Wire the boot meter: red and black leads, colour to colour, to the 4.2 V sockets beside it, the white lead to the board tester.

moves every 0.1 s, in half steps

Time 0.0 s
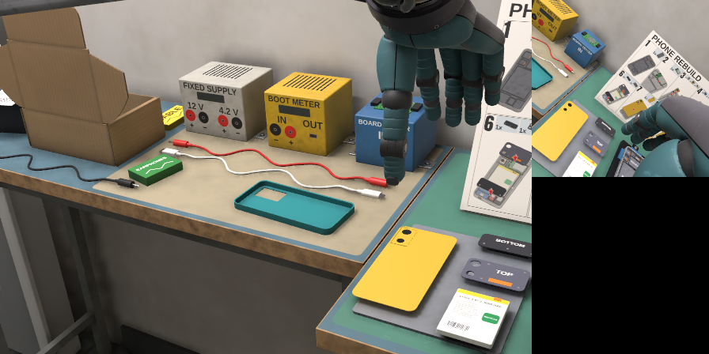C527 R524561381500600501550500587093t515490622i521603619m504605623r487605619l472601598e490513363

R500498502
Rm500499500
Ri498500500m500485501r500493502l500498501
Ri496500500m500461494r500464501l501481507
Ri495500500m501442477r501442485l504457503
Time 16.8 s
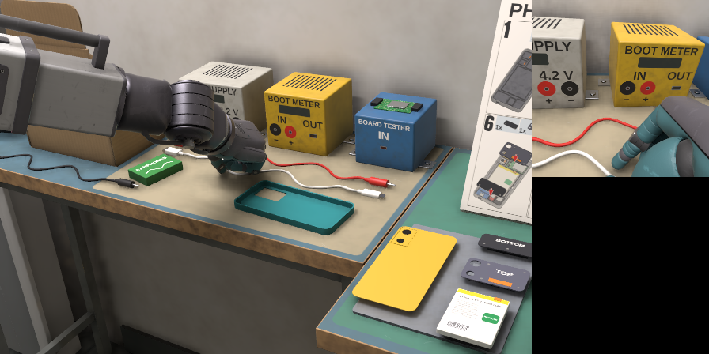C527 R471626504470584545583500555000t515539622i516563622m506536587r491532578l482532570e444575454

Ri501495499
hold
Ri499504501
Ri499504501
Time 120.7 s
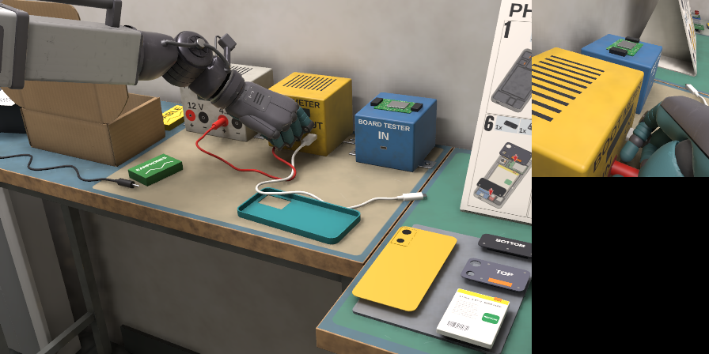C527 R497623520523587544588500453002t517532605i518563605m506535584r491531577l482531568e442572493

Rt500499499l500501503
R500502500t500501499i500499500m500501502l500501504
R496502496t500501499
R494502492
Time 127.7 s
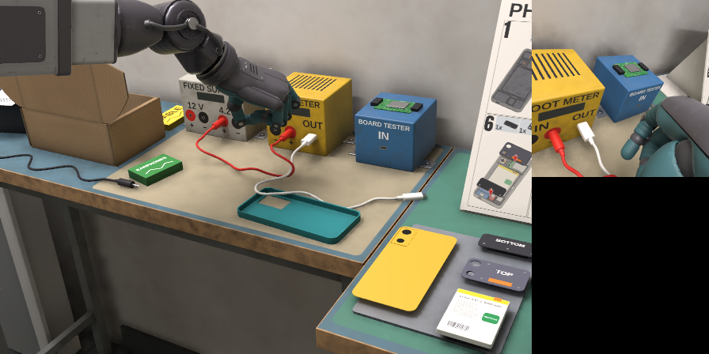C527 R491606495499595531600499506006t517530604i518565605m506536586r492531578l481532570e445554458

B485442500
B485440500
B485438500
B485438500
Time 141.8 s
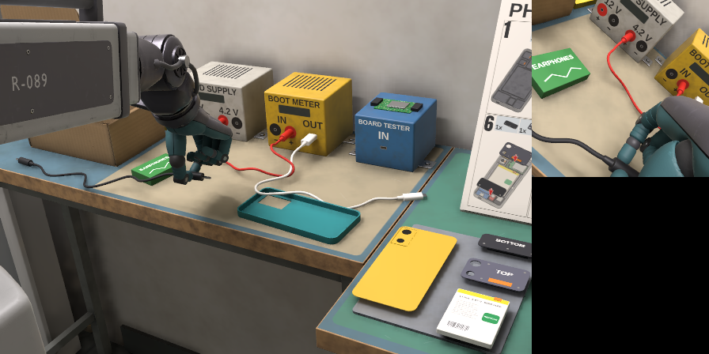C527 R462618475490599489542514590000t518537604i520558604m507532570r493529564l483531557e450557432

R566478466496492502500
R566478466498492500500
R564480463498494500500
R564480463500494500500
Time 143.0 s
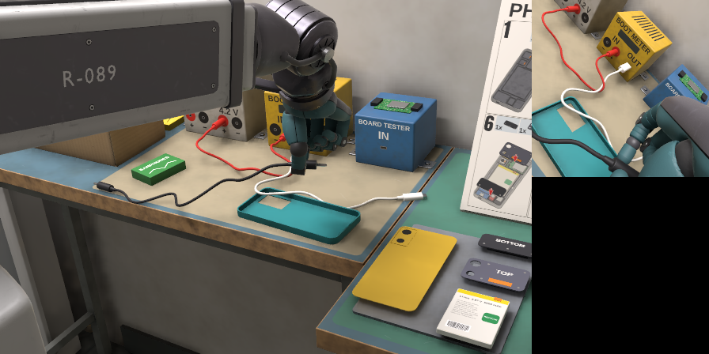C527 R503604452494599492526510596000t518537604i520558604m507532570r493529564l483531557e485547411

R564482465502494498500
R554484471502494498500
R541488476502494498500
R523494487
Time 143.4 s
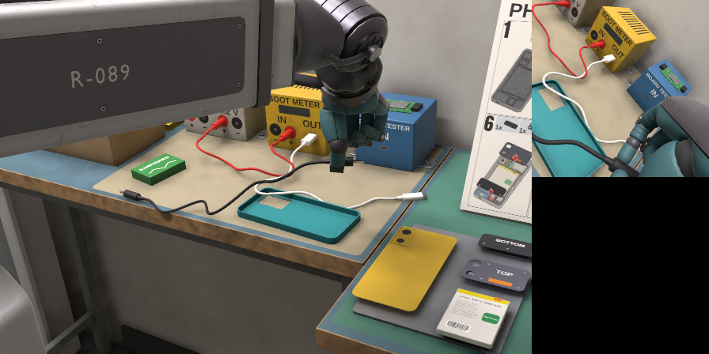C527 R513601446495600494522507597000t518537604i520558604m507532570r493529564l483531557e494545405

hold
R502500502
hold
Rt503510495
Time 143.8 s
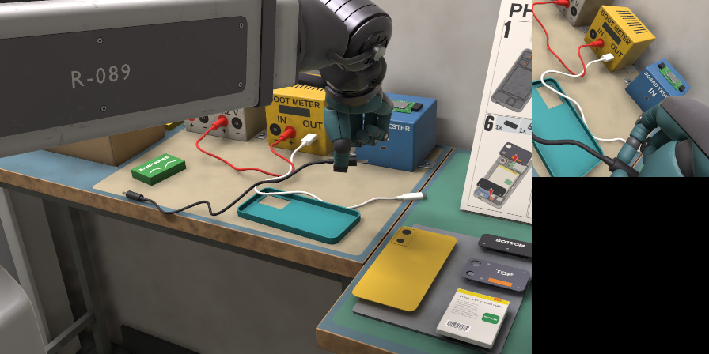C527 R514601446495600493522508597000t518537604i520558604m507532570r493529564l483531557e495545405

hold
hold
R500502502
hold
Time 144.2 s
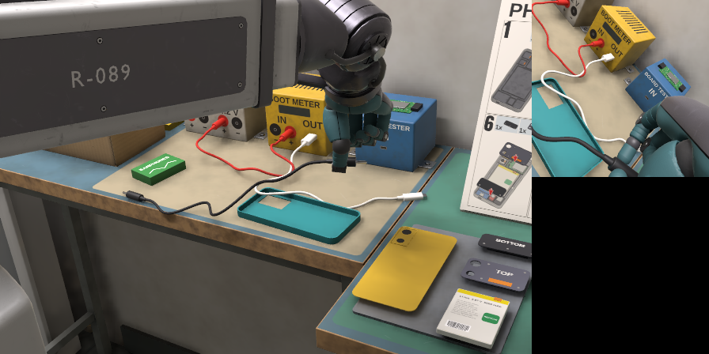C527 R514601446495600493522508597000t519537604i520558604m507532570r493529564l483531557e495545405

R500500502
hold
hold
R517502521500510502500
R534506542500518502500
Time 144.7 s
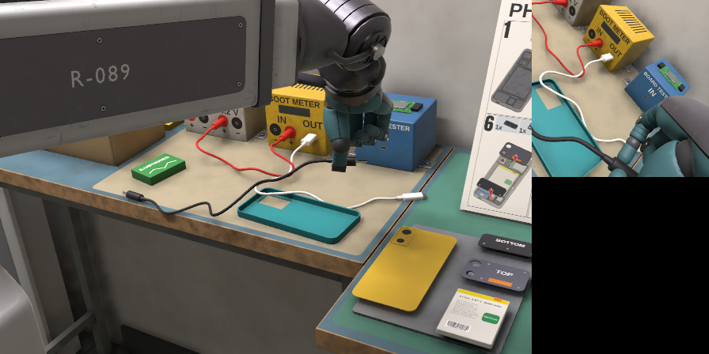C527 R514601446495600493523508597000t519537604i520558604m507532570r493529564l483531557e496545407

R543510554500520500500
R545512557502520498500
R545516555502514498500
R545522555500510500500
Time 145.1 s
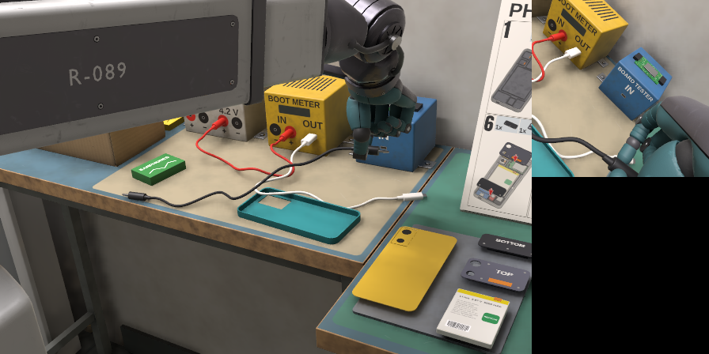C527 R524604459494600495537507592000t519537604i520558604m507532570r493529564l483531557e502547417

R547526555
R545528551
R540528542
R530522534
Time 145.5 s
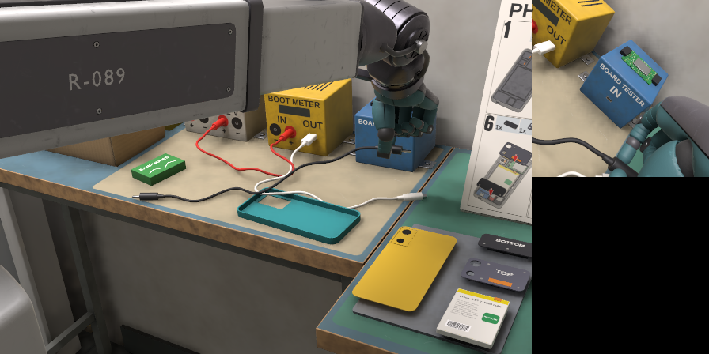C527 R533610470493600494539508592000t519537604i520558604m507532570r493529564l483531557e512553428

R517512519
R508504506
hold
hold
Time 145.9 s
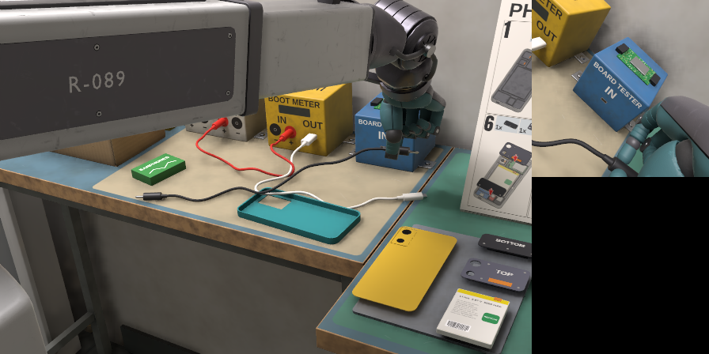C527 R535611472493600494539508592000t519537604i520558604m507532570r493529564l483531557e514554430

hold
R500500500500498500500
R500510506498498502500
R501530518494498506500
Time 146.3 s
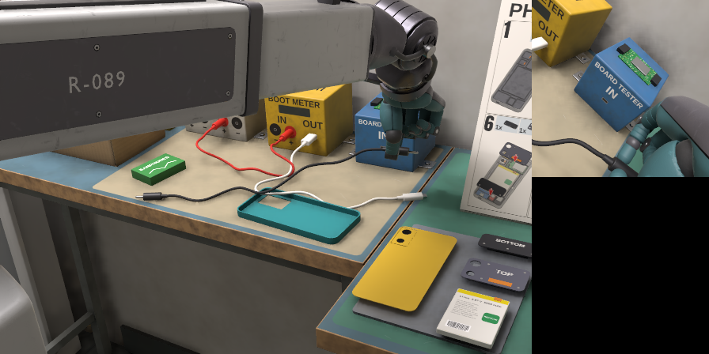C527 R535612472493600494539508592000t519537604i520558604m507532570r493529564l483531557e514555431

R501546524490496507500
R501552524487496509500
R501550520490496507500
R499546514494496506500
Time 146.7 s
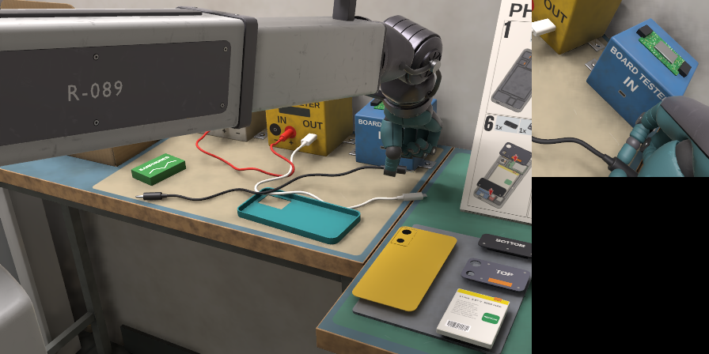C527 R535622477487598486535518592000t519537604i520558604m507532570r493529564l483531557e518562439

R500540508496498504500
R500534504496498502500
R500524502
R500512502
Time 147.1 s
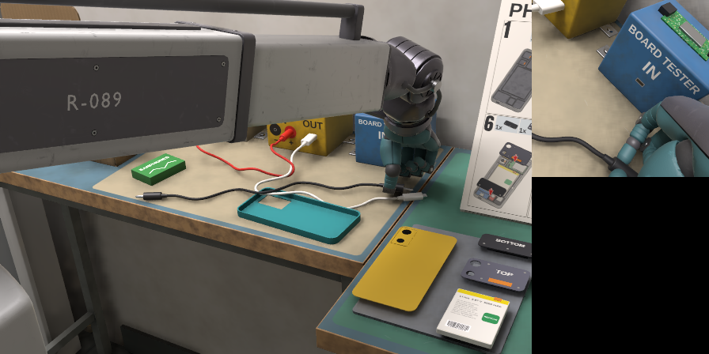C527 R534630478486598483533521592000t519537604i520558604m507532570r493529564l483531557e519568442

hold
hold
hold
hold
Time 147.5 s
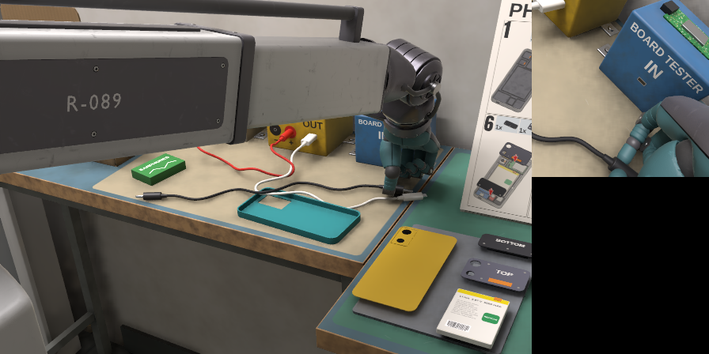C527 R534630478486598483534521592000t519537604i520558604m507532570r493529564l483531557e519568442

hold
R502498498
hold
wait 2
Rt500505497i500495497
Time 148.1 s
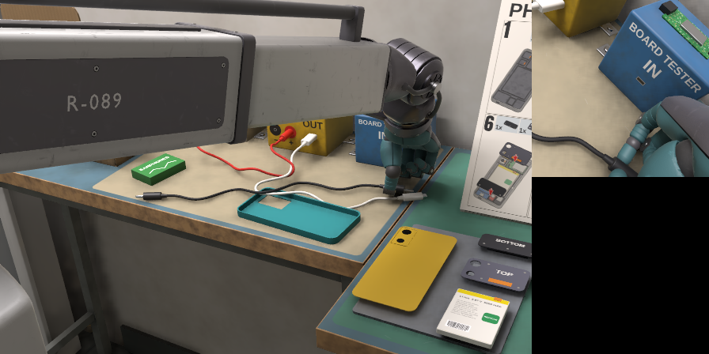C527 R535630477486598483534521592000t519537604i520558604m507532570r493529564l483531557e519568442

Rt500501500i500501500r500500499
Rt500499500r500500499
Rr499500500
Rt500499500i501500500r499500500
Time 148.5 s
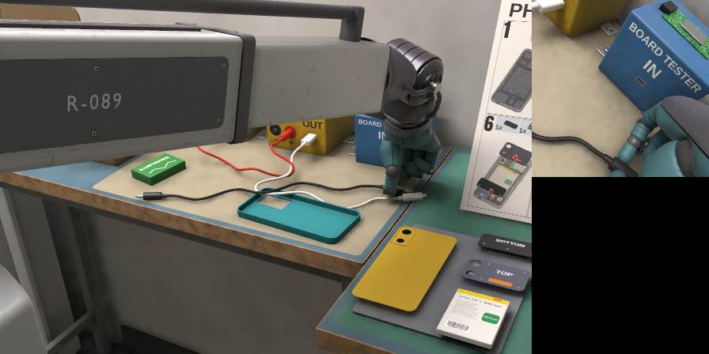C527 R535630478486598483534521592000t519536604i520560605m507532570r493529564l483531557e519568442

Rt500498500i500501500r500500499
Rt500494500i499505501m500500501r500500501l500500501
Rt500492499i498507500m500501508r500500503l500500502
Rt499496499i498505500m499502509r499501510l500500508
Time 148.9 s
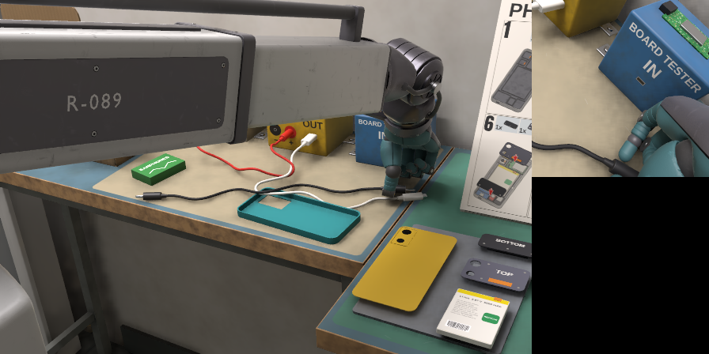C527 R535630477486598483534521592003t519530604i519563605m507532572r492529566l483531557e519568442

Rt499499500m499502509l500500508
R498488500i499502501m499503509l499501509
R494466498i499502501m500501503r500501503
R478448499502498502500i499500500m500501503r500501503l500502505
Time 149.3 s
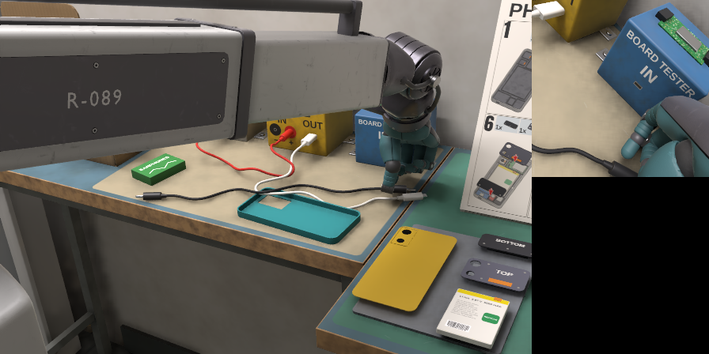C527 R534626477486598483534521592007t518529604i518567605m506535583r492530575l482531567e519565441

R454444502504496506500i500499500m500501503l500501502
R430452506506494508500r500501502l500501502
R409470507508492508500m500501503l500500502
R401486509510492509500
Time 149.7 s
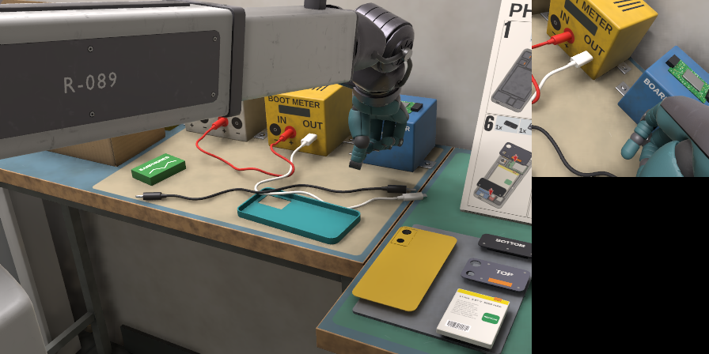C527 R520617478482598487529518594007t518529604i518566605m506536586r492531578l482532570e508557439

R399496509509492511500
R397500510509492511500
R399502511509492511500
R399502509507494510500
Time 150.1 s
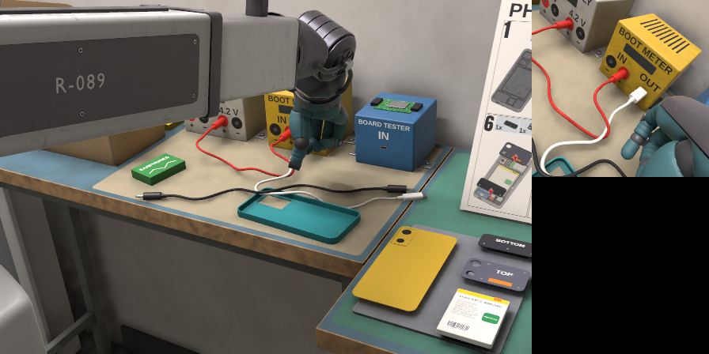C527 R497616481477597492522513597007t518529604i518566605m506536586r492531578l482532571e492558437

R399500509507494510500
R399500509510492509500
R397500510509492511500
R399504511509492511500
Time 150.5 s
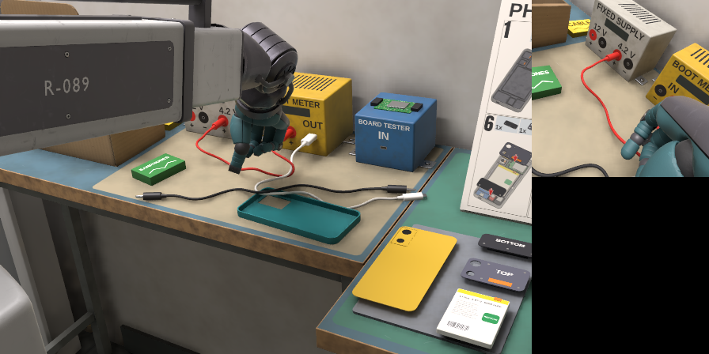C527 R478616482472596496517509598007t518529604i518566605m506536586r492531578l482532571e477560435

R401508509509492511500
R405516509510494509500
R413526507508494508500
R432530506508494508500
